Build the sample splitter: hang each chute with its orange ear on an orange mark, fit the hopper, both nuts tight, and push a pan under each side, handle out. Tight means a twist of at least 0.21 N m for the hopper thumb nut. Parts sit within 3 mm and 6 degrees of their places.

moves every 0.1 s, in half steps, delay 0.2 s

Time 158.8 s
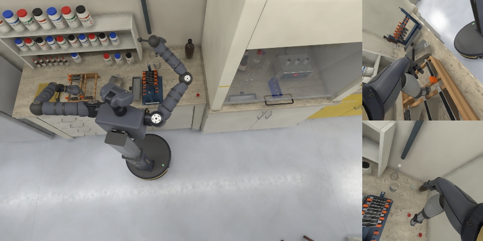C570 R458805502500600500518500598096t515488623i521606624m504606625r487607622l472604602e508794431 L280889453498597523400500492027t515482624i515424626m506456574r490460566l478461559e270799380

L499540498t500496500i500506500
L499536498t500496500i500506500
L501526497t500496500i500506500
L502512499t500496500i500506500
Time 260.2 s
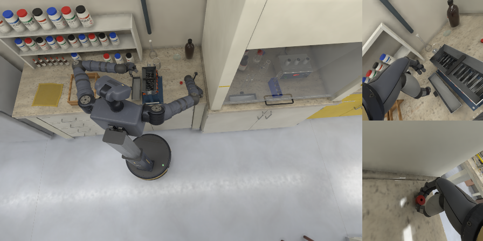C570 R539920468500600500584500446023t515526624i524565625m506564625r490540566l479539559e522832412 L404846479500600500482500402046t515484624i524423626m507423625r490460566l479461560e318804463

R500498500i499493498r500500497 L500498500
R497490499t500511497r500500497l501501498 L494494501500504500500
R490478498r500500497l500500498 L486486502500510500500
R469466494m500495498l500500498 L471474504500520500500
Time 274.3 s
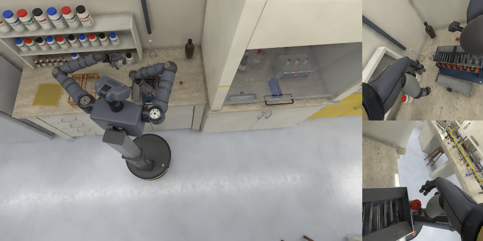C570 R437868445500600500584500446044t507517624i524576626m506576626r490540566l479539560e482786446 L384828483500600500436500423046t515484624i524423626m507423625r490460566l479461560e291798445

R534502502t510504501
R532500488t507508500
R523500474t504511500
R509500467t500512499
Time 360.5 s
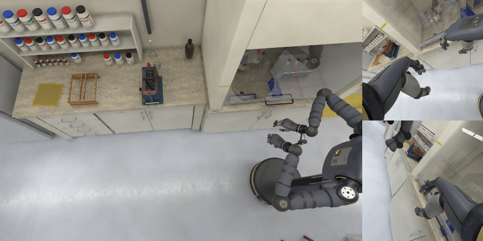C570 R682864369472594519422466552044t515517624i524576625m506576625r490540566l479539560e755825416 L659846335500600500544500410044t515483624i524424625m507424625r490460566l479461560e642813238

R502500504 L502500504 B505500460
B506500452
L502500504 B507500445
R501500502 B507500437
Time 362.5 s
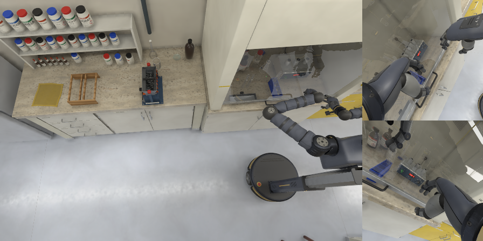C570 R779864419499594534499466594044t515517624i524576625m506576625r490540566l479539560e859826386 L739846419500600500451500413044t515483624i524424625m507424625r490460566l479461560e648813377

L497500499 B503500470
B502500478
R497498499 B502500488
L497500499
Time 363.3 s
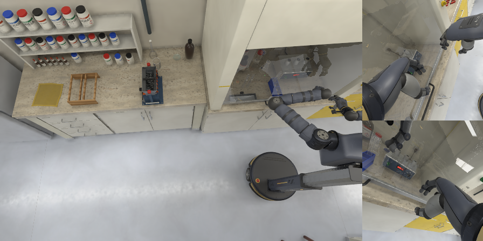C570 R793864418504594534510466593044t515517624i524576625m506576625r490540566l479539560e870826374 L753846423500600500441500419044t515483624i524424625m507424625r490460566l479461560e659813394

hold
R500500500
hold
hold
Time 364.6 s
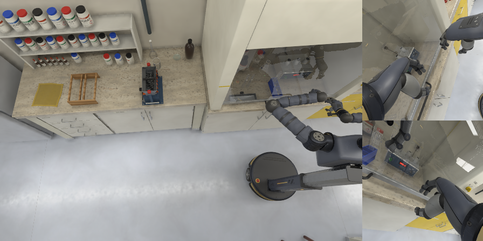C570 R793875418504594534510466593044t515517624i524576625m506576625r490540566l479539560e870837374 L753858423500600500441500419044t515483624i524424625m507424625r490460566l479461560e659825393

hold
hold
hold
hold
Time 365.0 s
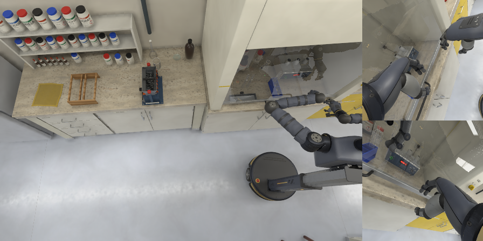C570 R793878418504594534510466593044t515517624i524576625m506576625r490540566l479539560e870841374 L753861423500600500441500419044t515483624i524424625m507424625r490460566l479461560e659828394

Ri499501500
Rt500494501i499508502m501504501r500500503l500500501
Rt500484501i498515502m500514502r499499521l502496510
Rt500476499i498523499m499523501r497521548l499507535
Rt501478497i498520497m498524499r495557550l495538546
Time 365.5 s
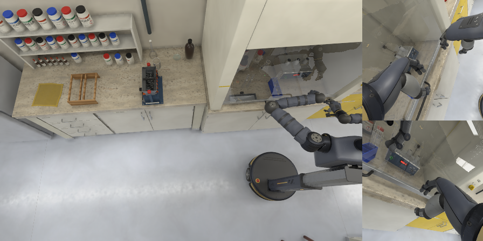C570 R793878418504594534510466593047t515516625i523579626m506577625r490540567l479539560e870841374 L753861423500600500441500419044t515483624i524424625m507424625r490460566l479461560e659828394

Rt501486498r498560530l490564530
Rl494552507
Rt500498500i500502500r502518498l499526494
Rm500501500r501509499l501508496
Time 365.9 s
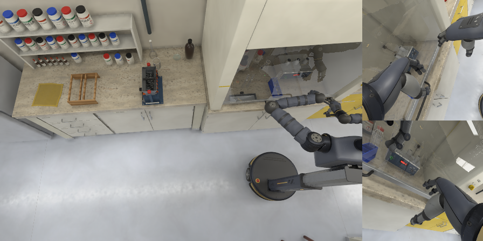C570 R793878418504594534510466593096t515488623i521605624m504605625r486594623l472587609e870841374 L753861423500600500441500419044t515483624i524424625m507424625r490460566l479461560e659828394

R499500498t500504501i500492501m500495500r500497499l500489504 L499500498
R491504500504498500500t500512501i500484501m500488500r500489500l500482505 L489504501503500497500
R478508501508494498500t500513501i500486501m500488500r500489500 L475508503508500494500
R457512502514488498500t500513500i500488500m500488500r500488500 L448516506517500488500
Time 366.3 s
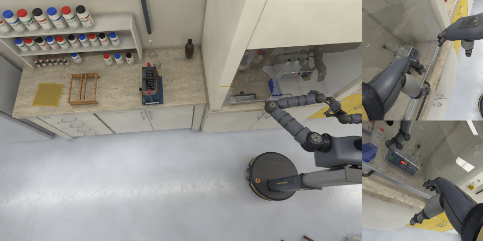C570 R792878418504594535510465593096t515490624i521600625m504603625r488601622l472593607e870841374 L753861423500600501441501419044t515483624i524424625m507424625r490460566l479461560e659828394

R435518503522484499500t500512500i500488500m500488500r500488500e461524520 L424526511523500483500
R414528504529478500500t500512500i500495500m500488500r500488500e447532524 L397538510530500475500
R403532505533474500500t500505500i500495500m500495500r500495500e440536523 L386542501536498473500
R418526504527478501500t500504500m500496500r500497500e449532514 L409534484531500477500m499500500
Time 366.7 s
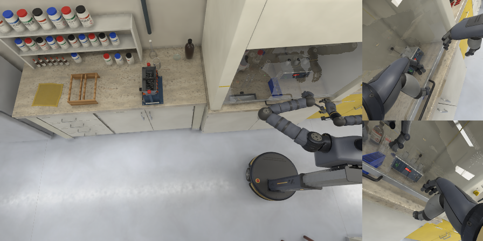C570 R782882419500589546501454589061t515508624i521582625m504586625r488585622l472582609e864844377 L741865425510598514442517420044t515483624i524424625m507424625r490460566l479461560e647831382

R444518502521484502500t500503500m500499500e464522508 L445524472522502486500
R460516503517486503500t500514498i500493499m500496499e474516505 L467518471517500488500
R463518506515488504500t500503500i500498500m500499500e476516505 L468518473517498488500
R459516506515488504500t500498500i500502500m500499500e474514505 L463518473517500488500
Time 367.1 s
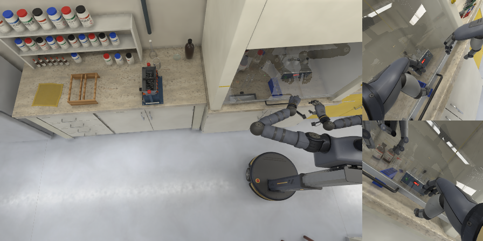C570 R767886421493579560490439579052t515513624i521580625m504581625r488581622l472582609e853851380 L725871423523592532446540426044t515483624i524424625m506424625r490460566l479461560e629827354

R451514503515486504500e471514504 L463518471515500489500
R449516504517486503500i500502500e469516505 L468516468513500490500
R452518505517486503500e467518504 L474514468514500492500
R454518506518486505500e466516502 L477514469512500492500
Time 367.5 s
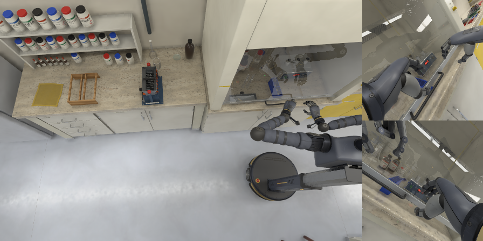C570 R756889422484571569484429569049t515515624i521579625m504579625r488580622l472582609e847854381 L717875416531584543451553431044t515483624i524424625m506424625r490460566l479461560e625820342

R450520505519484507500e463516501 L478514475511500491500
R441522505519484509500e457518502 L477512480509502491500
R445518505516486506500 L484508485506502495500
R462510504512490503500
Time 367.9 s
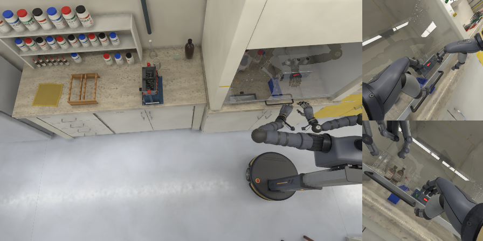C570 R745893423473560575480420557049t515515624i521579625m504579625r488580622l472582609e840857382 L712878410536578550454562436044t515483624i524424625m506424625r490460566l479461560e624814338

R483508501508494503500 L502500499502500499500
R496504500
hold
L500498500
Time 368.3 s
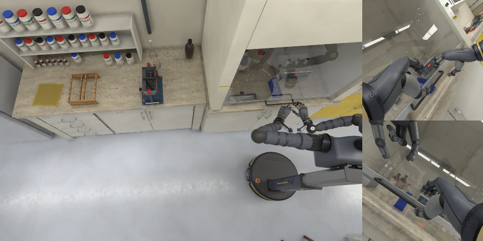C570 R737895424467553578479415548049t515515624i521579625m504579625r488580622l472582609e833860382 L711879409538577552455564438044t515483624i524424625m506424625r490460566l479461560e624813337

hold
hold
hold
hold
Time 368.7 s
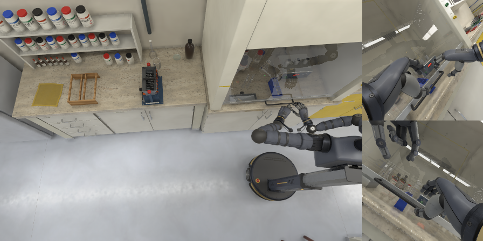C570 R737895424467553578479415548049t515515624i521579625m504579625r488580622l472582609e833861382 L711879409538577552455564438044t515483624i524424625m506424625r490460566l479461560e624813337

hold
hold
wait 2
R499504507t500505500i500495500m500495500r500495500l500494500
R496508515
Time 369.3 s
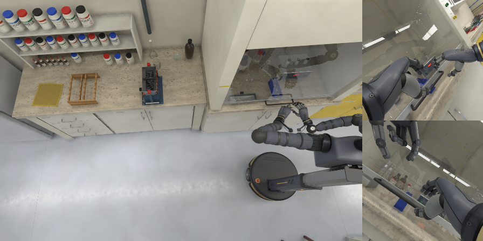C570 R737895424467553578479415548049t515515624i521579625m504579625r488580622l472582609e833860382 L711879409538577552455564438044t515483624i524424625m506424625r490460566l479461560e624813337

R491516524i500495500m500495500r500495500l500494500
R486524533t500504500i500495500m500496500r500495500l500494500
R484526538i500495500m500496500r500495500l500494500
R483526539t500503500i500495500m500496500r500495500l500495500e471500504
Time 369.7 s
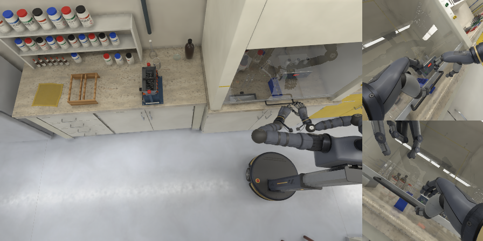C570 R736897427467553578479415548040t515519624i521574625m504574625r488575622l472576609e832861382 L711879409538577552455564438044t515483624i524424625m506424625r490460566l479461560e624813337

R484526538t500503500i500495500m500496500r500495500l500495500
R486522533498500501500t499504500i500495500m500496500r500495500l500495500
R491518524i500495500m500496500r500495500l500495500
R494512516t500504500i500495500m500496500r500495500l500495500
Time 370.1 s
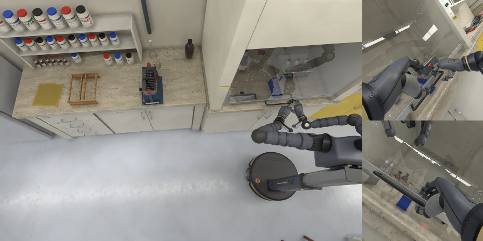C570 R733903435467553578479415548031t516523624i521568625m504569625r488569622l472569609e826862382 L711879409538577552455564438044t515483624i524424625m506424625r490460566l479461560e624813337

R497506508t500504500i500495500m500496500r500495500l500495500
Rt500504500i500495500m499496500r500495500l500495500
Rt500504500i500495500m499496500r500494500l501495500
Rt500504500i500495500m500496500r500494500l501495500
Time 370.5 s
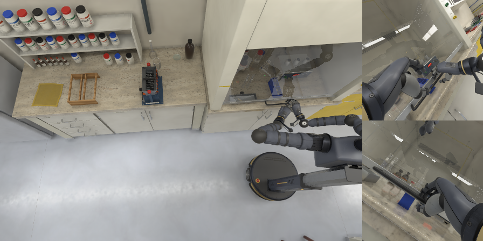C570 R731906439466553578479415549021t515527624i521562625m505564625r488563622l472563609e823863382 L711879409538577552455564438044t515483624i524424625m506424625r490460566l479461560e624813337

Rt500505500i500495500m500495500r500494500l500495500
Rt500505500i500494500m500495500r500494500l500495500
Rt500505500i500495500m500495500
Rt500505500i500499499m500495500
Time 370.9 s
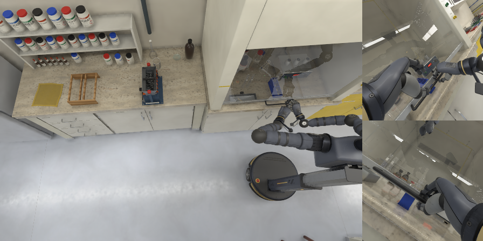C570 R731906439466553578479415549010t515532624i521556626m504559625r488555622l472556609e823863382 L711879409538577552455564438044t515483624i524424625m506424625r490460566l479461560e624813337

Rt499500500m500495500
Rt501508497i499492497m500499499r500496500l500496500
Rt502520492i499485495m501498497
Rt504531485i498479492m501495496
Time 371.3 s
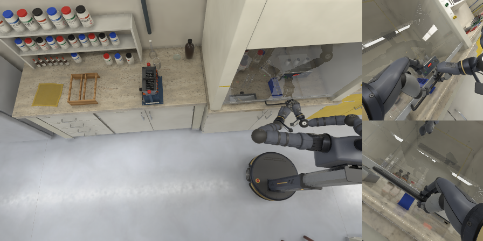C570 R731906439466553578479415549003t515535625i521555626m504552625r488551622l472553609e823863382 L711879409538577552455564438044t515483624i524424625m506424625r490460566l479461560e624813337

R498498496t504532484i498478490m500494497
Rt503530485
R498494496i498477489m500498499
R498494496
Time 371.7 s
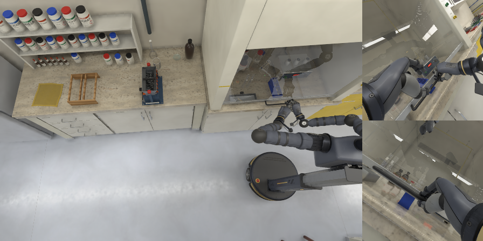C570 R731906440466553578480415549000t516540623i521553626m504548622r488547622l472549609e823863382 L711879409538577552455564438044t515483624i524424625m506424625r490460566l479461560e624813337

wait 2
R499492498
R499488498
R499474498
R499458498e514476516
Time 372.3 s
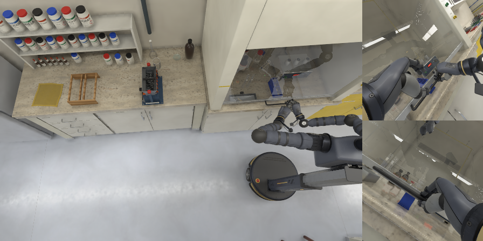C570 R731906440466553578480415549000t515539623i520552626m504547621r488547622l472549609e823863382 L711879409538577552455564438044t515483624i524424625m506424625r490460566l479461560e624813337

R499440498e518468520
R499426498e521464521
R499410498e523460520
R498400496e523454522
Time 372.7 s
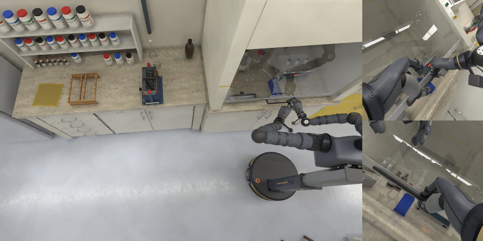C570 R731897440466553578480415549000t515539623i520552626m504547621r488547622l472549609e825859384 L711879409538577552455564438044t515483624i524424625m506424625r490460566l479461560e624813337

R498394496e523450522
R498396496e516450521
R498394496e514448520
R498396496e511446519
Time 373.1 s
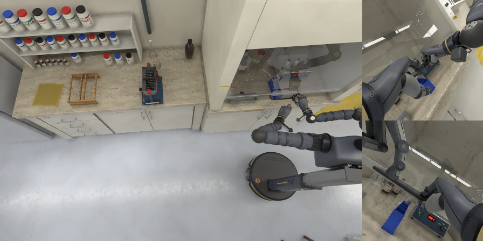C570 R731877440466553578480415549000t515539623i520552626m504547621r488547622l472549609e829850389 L711879409538577552455564438044t515483624i524424625m506424625r490460566l479461560e624813337

R498394496e510446517
R498394496e507444516
R498394496e505444515
R497396497e504442514
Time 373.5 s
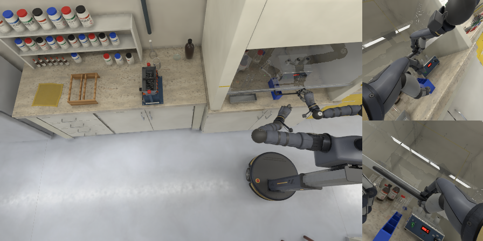C570 R731856440466553578480415549000t515539623i520552626m504547621r488547622l472549609e832840392 L711879409538577552455564438044t515483624i524424625m506424625r490460566l479461560e624813337

R497396497e503440512
R497394497e502440510
R497394497e497438508
R496398495e496436506
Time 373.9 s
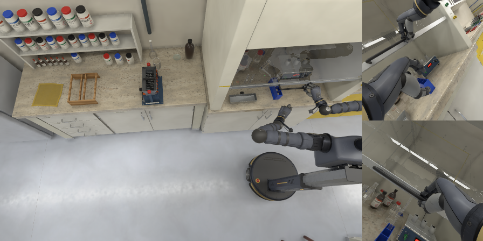C570 R731835440466553578480415549000t515539623i520552626m504547621r488547622l472549609e833828395 L711879409538577552455564438044t515483624i524424625m506424625r490460566l479461560e624813337

R496406495e495442504
R496420495e496454502
R496434495e500460500
R496446495t503529486
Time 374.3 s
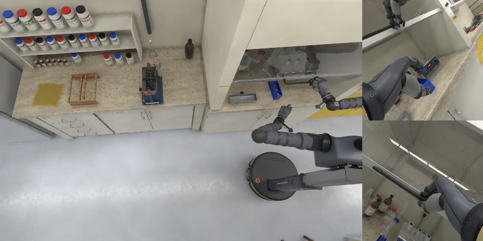C570 R731818440467553578480415549000t515539623i520552626m504547621r488547622l472549609e833816396 L711879409538577552455564438044t515483624i524424625m506424625r490460566l479461560e624813337

R496464495
R496474495
hold
hold
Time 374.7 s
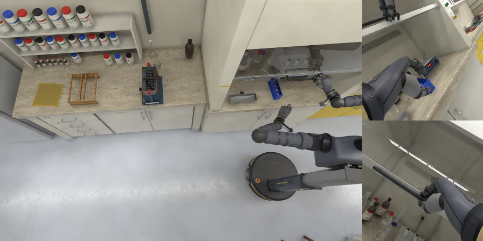C570 R731807440466553578480415549000t514539623i520552626m504547621r488547622l472549609e833810396 L711879409538577552455564438044t515483624i524424625m506424625r490460566l479461560e624813337

hold
R496496495 L495500502496496502500t500496500i500503500m500504500
L487502510492492506500t500495500i500504500m500505500
L478506523485486511500i500504500m500505500
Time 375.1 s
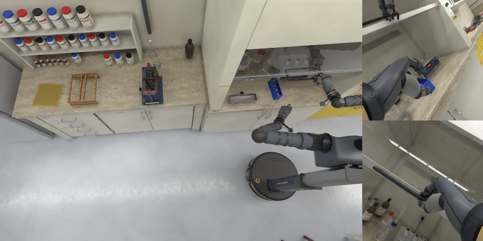C570 R731806440466553578480415549000t514539623i520552626m504547621r488547622l472549609e833810396 L711879409537577552455564438044t515483624i524424625m506424625r490460566l479461560e624813337

L471508533480480514500t500496500i500504500m500505500
L469508538475478513500t500497500i500504500
L466508537475478512500t500497500i500504500
L466510537475478512500t500499500i500499500
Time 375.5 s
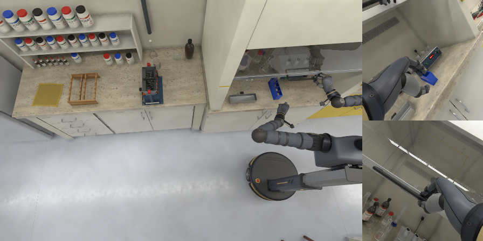C570 R731806440466553578480415549000t514539623i520552626m504547621r488547622l472549609e833810396 L706881415525585546458552426032t515477624i524430625m506431625r490460566l479461560e624813337

L464510541473476512500i500500501
L457514546470474511500t500496499i500502500m500502499
L452516548466474511500t501488497i499507499m500506498r500500498l500500498
L443518553463472510500t500500501i500501500m501500500r499500500l501500500
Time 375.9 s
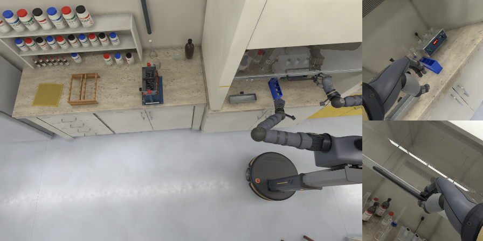C570 R731806440466553578480415549000t514539623i520552626m504547621r488547622l472549609e833810396 L698883424511594531469533411029t515476624i524431626m506432625r490460566l479461560e625817340

L421522563462472509500t500503501m500498501r500500501
L397528569466474507500m500497501r500500501l500500501
L385530566471478504500
L381528561477482502500
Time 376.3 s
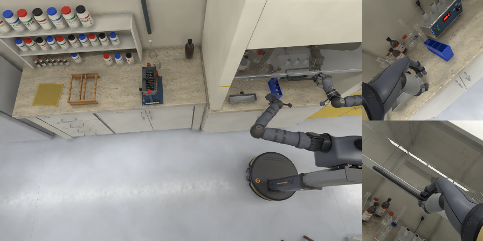C570 R731806440466553578480415549000t514539623i520552626m504547621r488547622l472549609e833810396 L686887434502600509484509402024t515472624i524434625m506434625r490460566l479461559e627825348

L378528560481484502500
L381528557483484501500
L392526552485486500500
L410526543487490501500
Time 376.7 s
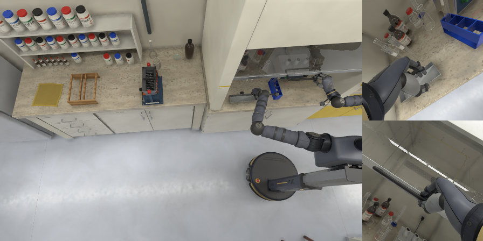C570 R731806440466553578480415549000t514539623i520552626m504547621r488547622l472549609e833810396 L658894449500599488500488401026t515474624i524433626m506433625r490460566l478461560e630830355

L436532529492492502500
L459536516496494502500
L480532505
L493524499
